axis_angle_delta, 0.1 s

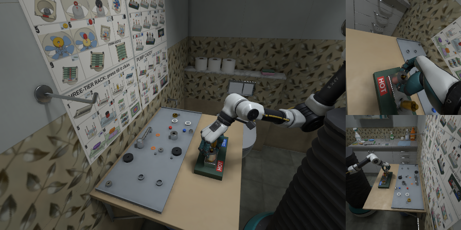R 445 -256 101, 0 0 -100, 97 26 0, 34, tips 15 22 124, 24 70 126, 6 71 125, -11 43 56, -22 42 51. Base. Camera 676 237 638, -12 -83 -55, -98 17 -3

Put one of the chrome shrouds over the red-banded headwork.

position: 0.0 0.0 -0.4; gripper: 1.9; thumb: 0.2 1.7 -0.4; index: -0.1 -0.9 -0.2; middle: 0.0 -0.9 -0.3; ring: 0.0 0.0 0.0; little: 0.0 0.0 0.0
base: 0.0 0.0 0.0
